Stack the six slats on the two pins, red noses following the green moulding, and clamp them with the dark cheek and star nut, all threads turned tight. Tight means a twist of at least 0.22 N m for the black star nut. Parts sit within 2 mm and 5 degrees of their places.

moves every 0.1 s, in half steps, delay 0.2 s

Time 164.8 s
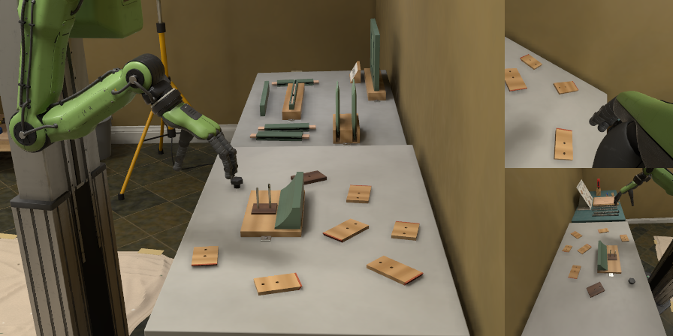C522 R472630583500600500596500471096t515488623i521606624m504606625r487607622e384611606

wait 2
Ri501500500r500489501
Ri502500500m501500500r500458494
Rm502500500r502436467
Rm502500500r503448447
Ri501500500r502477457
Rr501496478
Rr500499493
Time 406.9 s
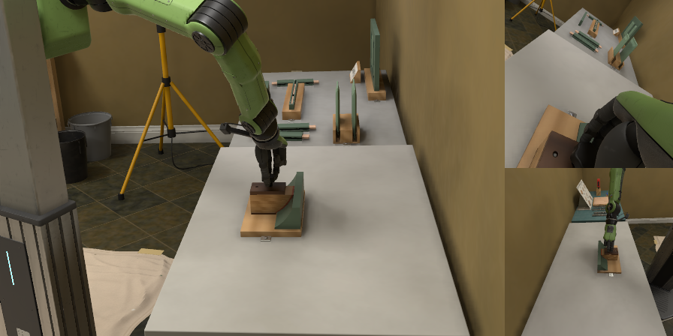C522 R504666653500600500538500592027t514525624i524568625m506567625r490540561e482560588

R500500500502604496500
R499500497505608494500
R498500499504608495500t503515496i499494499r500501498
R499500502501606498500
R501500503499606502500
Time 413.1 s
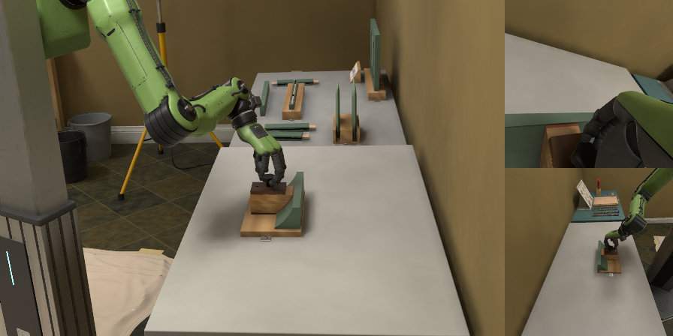C522 R504666653500600500567500426027t514525624i524568625m506567625r490543556e454611605

Rt499500500i500501500m500501500
R500500500500494500500t500499500i500502500m500502500
R500500500500488500500t500498500i500504500m500504500
R503500499500460500500t500497500m500504500
R503500499500428500500m500502500
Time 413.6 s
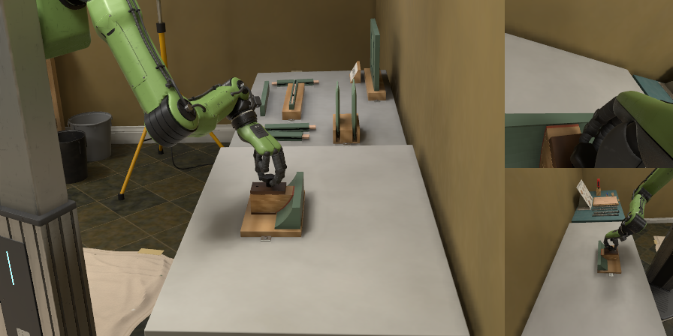C522 R504666653500600500570500428031t514523625i524569626m506569625r490543556e454611604

R499500497499402497500
R498500499500388496500t500500499
R497500501500382496500
R498500504500382500500
R498502504498382504500t500501500
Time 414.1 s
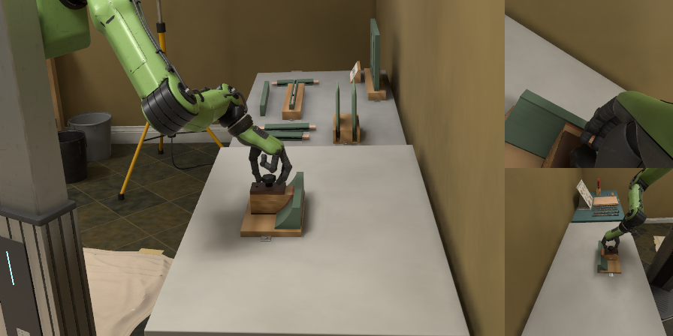C522 R505666653502600500600498495037t514520624i525572626m506571625r490543556e461590584

R498502504497384507500i500501500r500499504
R499502502497388507500t501501500m500501500r500497506
R498498499501398503500m501501500r500497507
R498496499505422498500t501500500r500499506
R497496496507448494500i499500499r500500504
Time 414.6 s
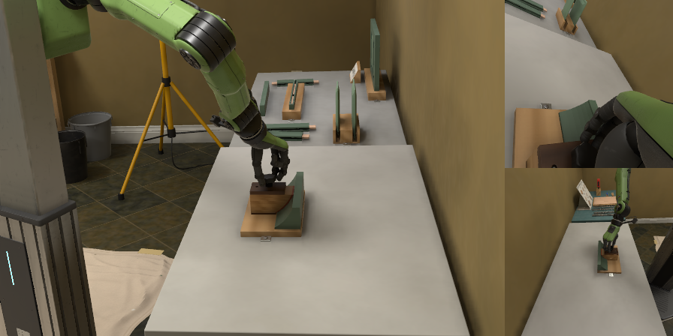C522 R504666653500600498556502583036t514521624i525573626m506572625r490541560e481562587

R499500497504474495500
R501500498503490499500i499500500r500500501
Rr500500501
hold
R499500502t500503500i500497500m500497500
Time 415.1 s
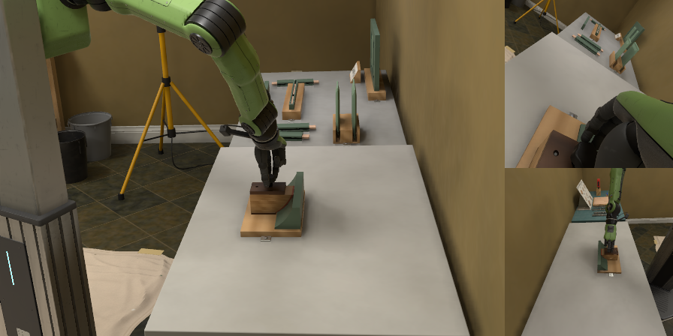C522 R504666653502600502526497597037t515521624i523573625m507572625r490540565e482561587

Rt500504500i500495500m500496500
Ri500495500m500496500
Rt500503500i500495500m500496500
Rt500499500i500499500m500496500
Rt500502500i500498500m500499500
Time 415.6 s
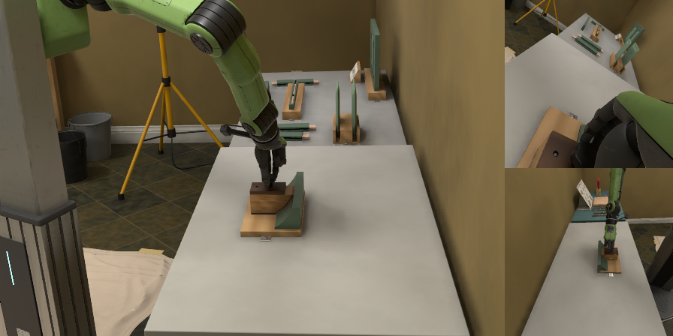C522 R504666653502600502526497596030t515523624i524568626m507568625r490540566e482561587

Rt501508499i500496499m500498499r500500498
Rt501513497i499494498m500496498r500500497
R500502500497504501500t501510498m500497499
R501502503496524505500t501510498i499493499m499495499r500500497
R501502503493552506500r500500497
R502502501496580505500t502512498
R501500498500600500500t502514497m500495499r500500497
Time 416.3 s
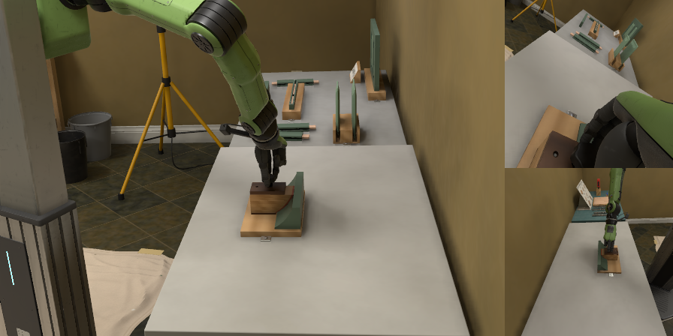C522 R504666653500600500537500593028t514524624i524567625m506567625r490540562e482561587

R500500496504608495500t503516496i499493498m500495498
R500500496503610493500r500501497
R499502497503608495500
R499502502500608500500r500501498
R501500503499608502500
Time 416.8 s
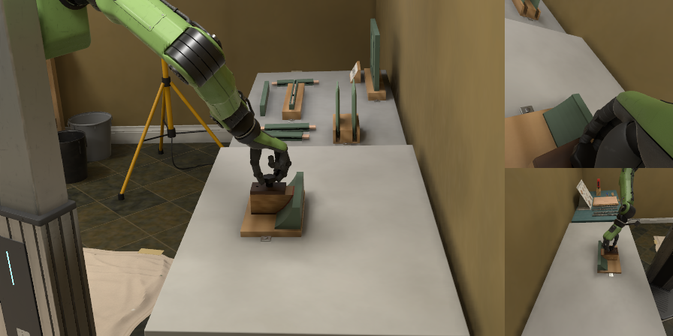C522 R504666653502600501595498530027t515525624i524567626m506567625r490541558e464584582

R504500502500610504500
R504500500501604503500t502514497r500502499
R502500501499594502500
R502500501498560499500
R503500499498526499500
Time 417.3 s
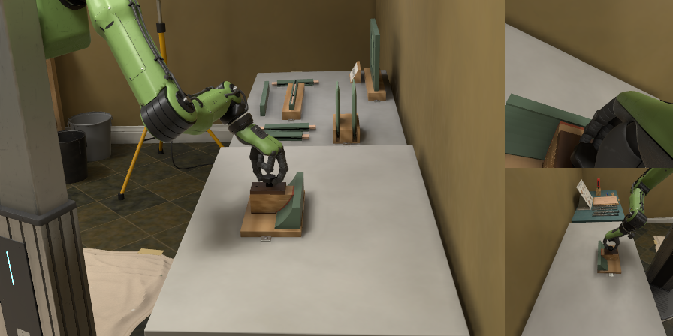C522 R504666653500600501581500441027t514525624i524567626m506567625r490542556e454610602

hold
R501500498
Rt503510498i499495499m500496499
R500500500500498500500t501504500i500498500m500499500
Rt500499500i500501500m500501500
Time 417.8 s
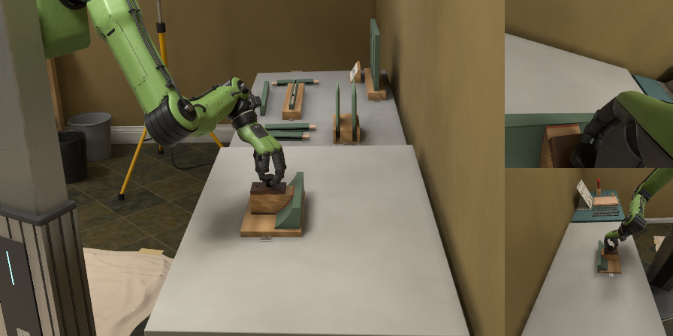C522 R504666653500600500568500427027t514525624i524567626m506567625r490543556e454611605

R503500499500494500500t500498500i500502500m500502500
R503500499500488500500t500497500i500503500m500503500
R503500499502460501500i500503500m500504500
R500500500500428500500
R498500499499402497500m500501500
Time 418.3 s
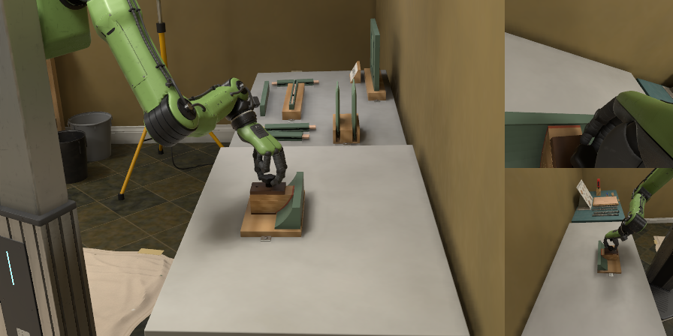C522 R504666653500600500577500436034t514521625i524570626m506570625r490543556e455609601

R498500499499388497500i500501500
R498502499500382496500t500500499
R501500503502382501500
R500500504500384504500t500501500i500501500r500499502
R498500504497384507500m500501500r500498505
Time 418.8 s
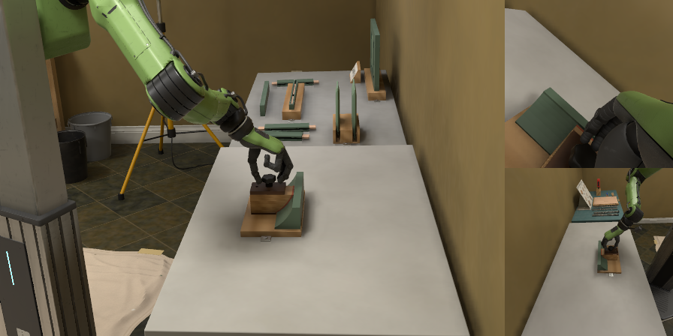C522 R505666653502600500596498527036t514520624i524572626m506571625r490543556e465583582

R498502504497390505500r500499505
R497500501501398503500t501500500r500499505
R498498499504422497500r500499505
R499496497507446494500r500499505
R499498497504472495500r500499503
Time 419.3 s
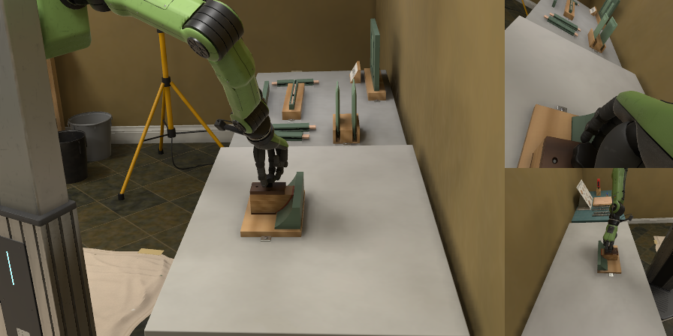C522 R504666653501600500538500593037t515521624i524573626m506572625r490541563e482561587

hold
hold
hold
hold
Rt500503500i500495499m500497500
Rt500505500i500493499m500495500
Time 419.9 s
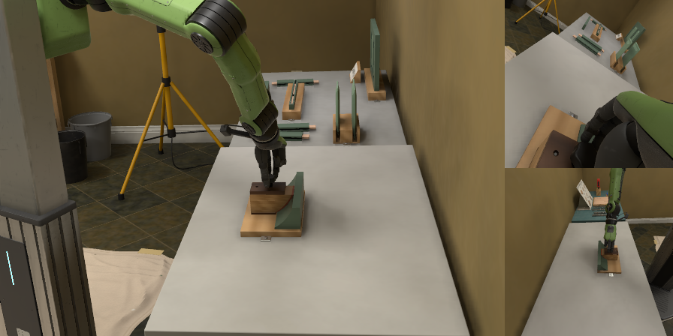C522 R504666653502600502526498597037t515521624i524573626m506572625r490540566e482560588

Ri500494500
Rt500504500i500501500m500495500
Rt500501500i500499500m501500500
Rt500506499i499497499m500498499
Rt501510498i499494499m500496498r500500497
hold
R500500500500504500500t501510498i500494499m500495499r500500497
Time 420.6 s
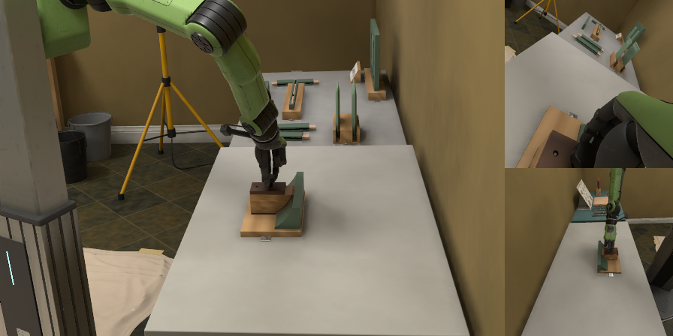C522 R504666653502600502526498597029t515525624i524569625m506568625r490540566e482560588

R499502502496524503500r500500497
R501500503495552506500
R501502503495580506500t502511498i499495499r500500497
R500500500499598502500t502513497i499494499m500494498r500501497
R501500498503606495500t502512497i499495499m500496498
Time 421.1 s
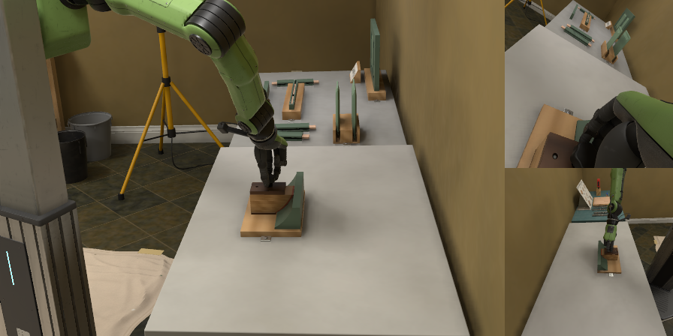C522 R504666653500600499549501587028t514525624i524568625m506567625r490540561e480563586

R499500497505608494500t503513497m500495499r500501498
R498500499503608495500t503515496i499494498m500494498r500501498
R499502502500608500500
R501500503498608504500i498493498r500501499
R504500502500608504500r500501499
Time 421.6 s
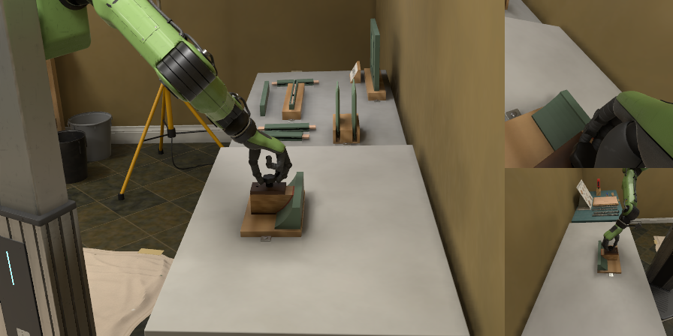C522 R504666653502600501599498512027t515525624i524568625m507567625r490542557e460592585

R504500500501602503500
R504500500500592500500
R503500499498560499500
hold
hold
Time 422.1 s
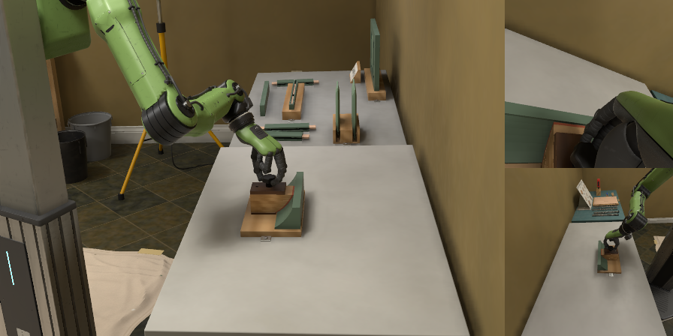C522 R504666653500600501572500431027t514525624i523568625m507567625r490543556e454611604

R503500499500500500500
Rt503510498i500495499m499496499
R502500501500498500500t501504500i500498500m500498500
Rt500499500i500501500m500501500
R502500501500494500500t500498500i500502500m501502500
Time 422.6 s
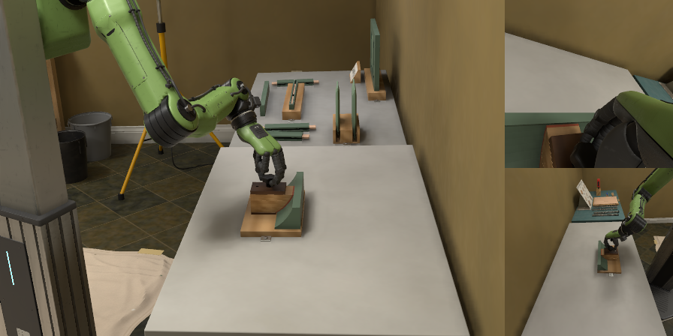C522 R504666653500600500569500428028t515525624i524568625m506567625r490543556e454611605

R502500501500488500500t500497500i500503500m500504500
R503500499500460500500i500503500
R501500498500428500500
R499500497499402497500
R498500499499388497500t500500499
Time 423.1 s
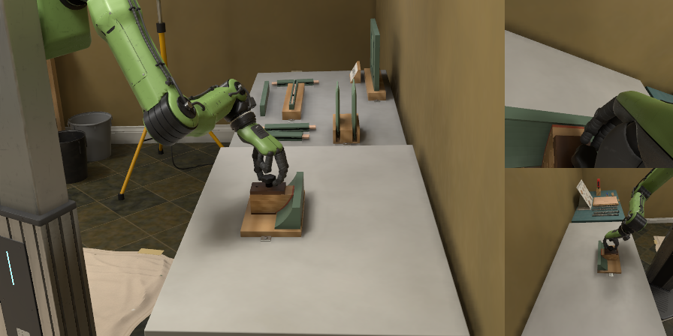C522 R505666653500600500586500450036t515521625i524572625m506571625r490543556e455606597

R498500499499384497500
R499500502502384501500t500501499
R501502503500384504500
R498502504497384507500
R498500504497390505500m500501500r500499502
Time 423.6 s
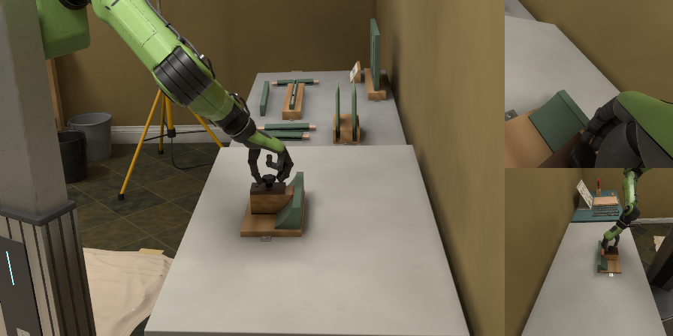C522 R505666653501600500589499546036t515521624i524572625m506571625r490543556e470575582

R497498501502400501500t500501501
R497498496506422496500t500500501r500499505
R497498496507446494500r500499505
R499498497504472495500r500499506
Rr500499505
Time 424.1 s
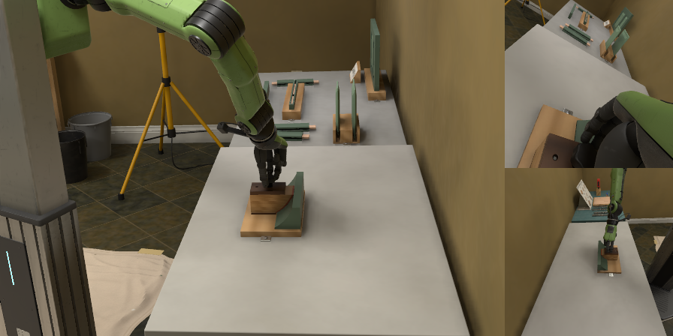C522 R504666653502600502530498595036t515521624i524572625m506572625r490541560e482561587

hold
hold
Rr500500501
Rt500504500i500497500m500496500
Rt500506500i500495500m500495500
Ri500495500m500495500
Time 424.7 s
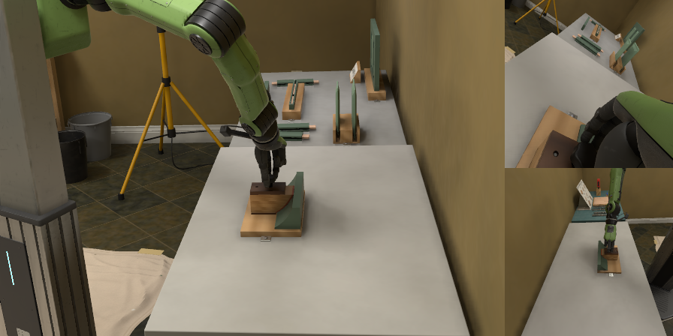C522 R504666653503600502526497596036t515521625i524572625m506572625r490540565e482561587

Rt500501500i500495500m500494500
Rt500503499i500498499m500498499
Rt501509498i499496499m500497498r500500499
Rt502516496i499495498m500495497r500500497
Rt501516496i499494498
R499500502500502500500i499493498m500493498r500500497
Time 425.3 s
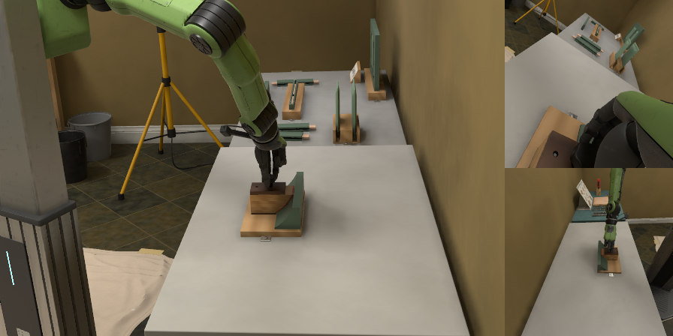C522 R504666653503600502526497596028t515525624i524568625m506567625r490540565e482561587

R501500503496524505500r500500497
R501500503492552507500
R501500503495580506500t502514497r500500497
R501500503500598500500
R499500497503606495500r500501497
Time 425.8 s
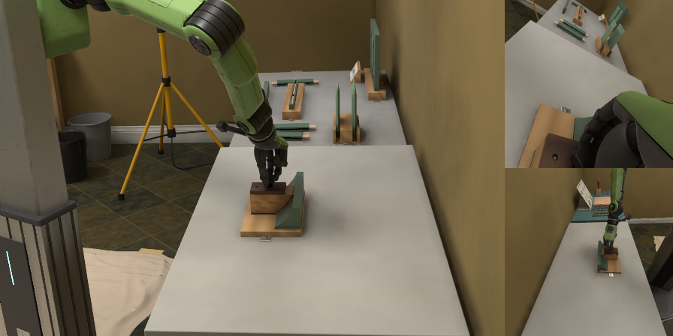C522 R504666653499600499556502583027t514525624i524568625m507567625r490540560e480563586

R499500497503608495500
R498500499502606496500
R499500502500606500500t502515496r500501498
R501500503499608502500
R504500502500608504500
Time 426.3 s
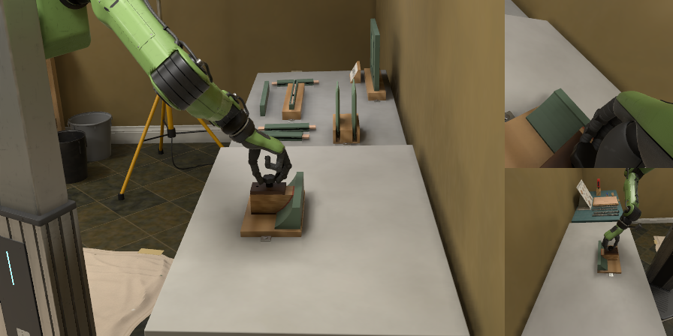C522 R504666653502600501600498502027t515525624i524568625m507567625r490542557e460591585

R504500500499602502500
R503500499499592502500
R503500499498560499500
R503500499498524499500
hold
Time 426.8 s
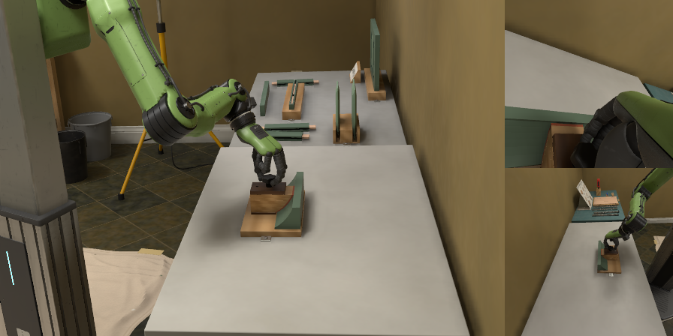C522 R504666653500600500570500429027t514525624i524568625m507567625r490542556e454611604

hold
Rt504515496m499494498r499501500
hold
Rt502508498i500497499m500497499
R502500501500498500500t500501500i500499500m501500500r501499500
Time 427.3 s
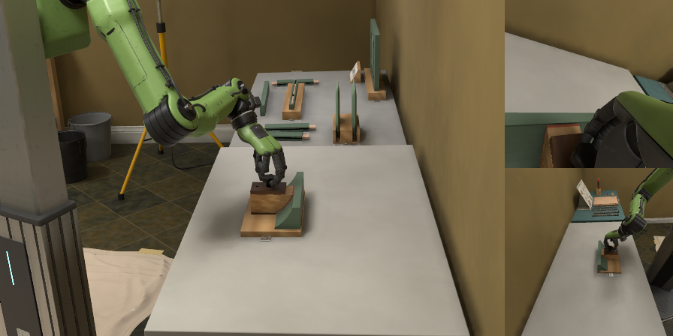C522 R504666653500600500569500428027t515525624i524568625m506567625r489543556e454611605

R502500501500496500500t499499500i500501500m501502500
R500500500500492500500t500498500i500503500m500503500
R500500500500476500500t500497500i500504500m500504500
R501500498500444500500t500498500i500503500
R501500498501414498500i500501500
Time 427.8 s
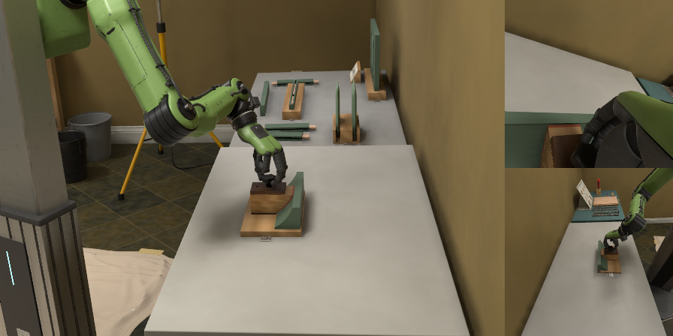C522 R504666653500600500575500433034t514522624i524570625m507570625r490542556e454610603

R498500499499394497500i500499500
R498500499500386496500
R499500502501384498500
R498500504499384502500
R498502504497384505500
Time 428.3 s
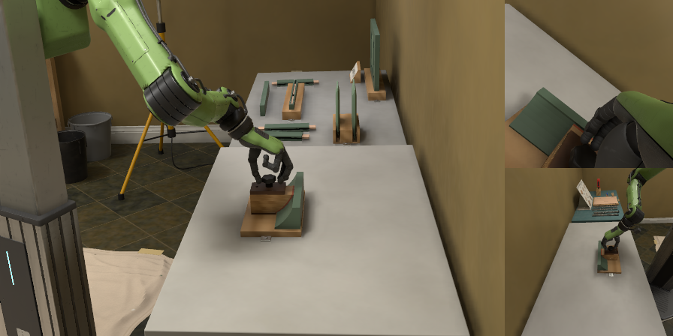C522 R505666653502600500598498517036t514520624i524571625m507572625r490542556e463586583

R498502504497386507500i500501500m500501500r500499504
R499500502500394504500t501501500r500498506
R498498499503410499500r500498506
R499498497507434494500i500501500r500499506
R497498496507460494500
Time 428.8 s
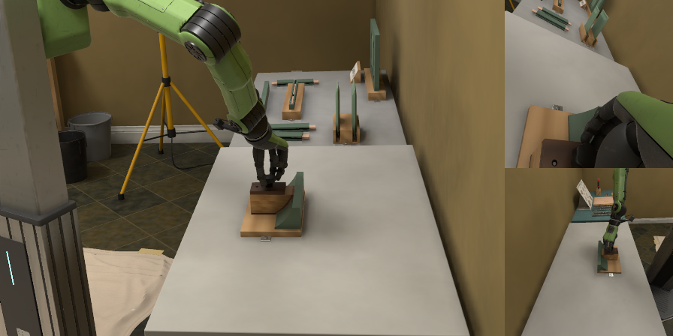C522 R504666654500600500543500590036t515521624i524572625m507573625r490540561e481562587

Rr500500503
R500498500500496500500
hold
hold
Rt500505500i500496500m500495500
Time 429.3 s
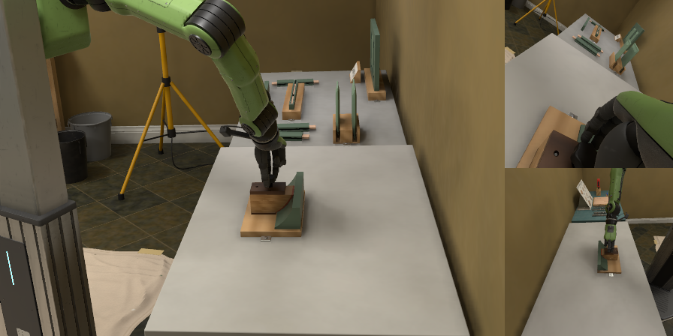C522 R504666653503600503526497597036t515521624i524572625m507573625r490540565e482561587

hold
Rt500505500m500495500
Rt500500499m500495500
Rt500504499m500498499
Rt501509498i499497499m499497498r500501499
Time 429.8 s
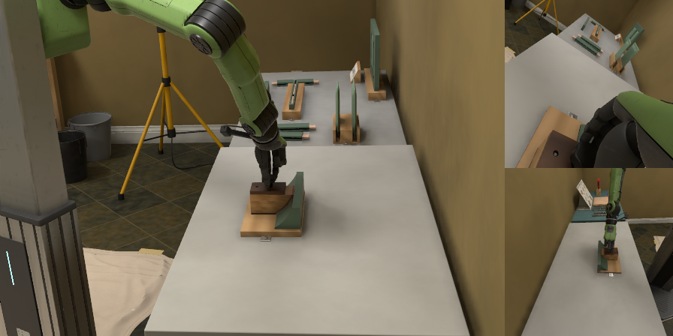C522 R504666653502600503526497596030t515524625i524569625m507568626r490540565e482561587

Rt501515497i499494499m499495498r500500497
Rt501515497
R499502502497512501500m500494498r500500497
R501502503493538506500i499493499m500493498r500500497
R503502504494566508500
R501502503498590504500r500500497
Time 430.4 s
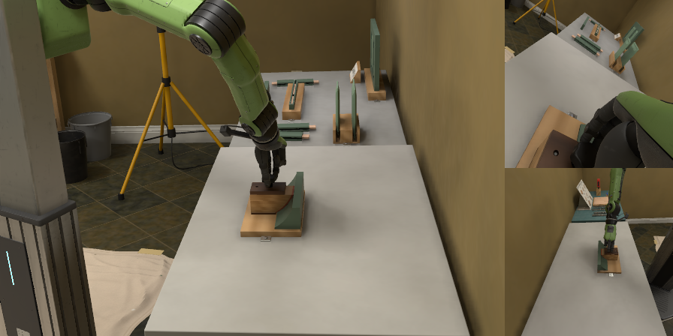C522 R504666653502600501532498595027t514526624i524569625m506568625r490540562e482561587

R501500498501604498500
R500500496503610495500t503515496i500496498m500495498r500501497
R501502498503610495500
R500502500501608498500
R499500502499608502500i499494499r499501499
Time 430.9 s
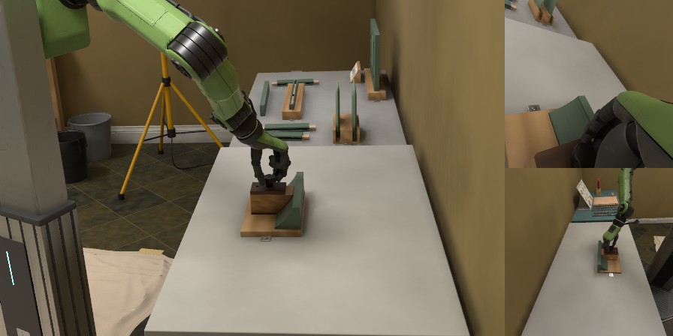C522 R504666653501600501592499539027t514525624i524568625m506567625r490541558e466581582

R504500502500608504500
R504500500500606504500
R504500500499600502500r500502499
R502500501498580499500
R500500500498542499500
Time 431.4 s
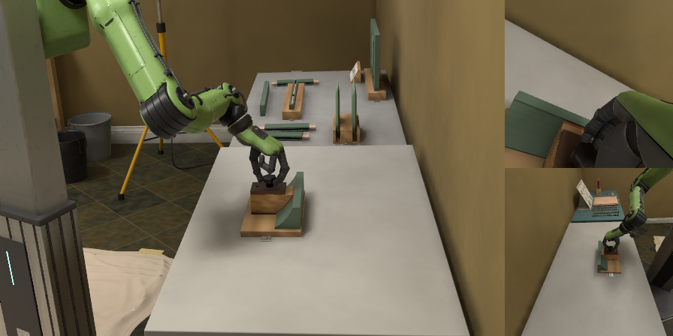C522 R504666653500600501585501448027t514526624i524568625m506567625r490542556e454608600

hold
hold
hold
hold
Rt501508498i499497499m500497499
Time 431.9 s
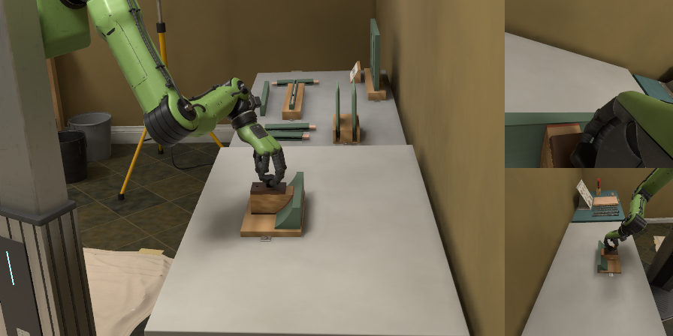C522 R504666653500600500568500427027t514526624i524568625m506567625r490544556e454611605

R503500499500498500500t500501500i500499500m500499500
R503500499500494500500t500499500i500501500m500501500
R502500501500484500500t500498500i500503500m500503500
R502502501502456501500t500498500i500504500m500504500
R500502500500426500500i500502500
